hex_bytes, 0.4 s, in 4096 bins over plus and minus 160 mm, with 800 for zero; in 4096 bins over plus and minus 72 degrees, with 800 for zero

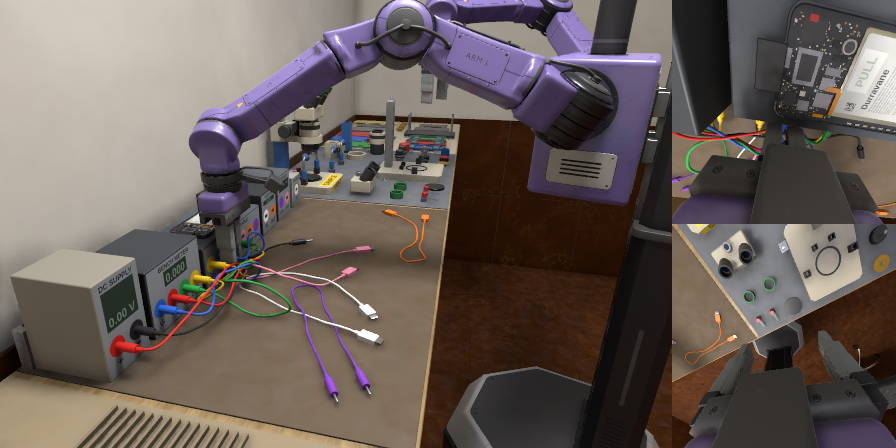R 261 150 1293, 0 100 0, 54 0 84, 94. L -189 361 767, 2 100 0, 26 0 97, 10. Base. Camera 412, 0 37 93, 100 0 0

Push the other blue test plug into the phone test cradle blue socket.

80080080080080080001277A8007F9800800800FEA8068007FE
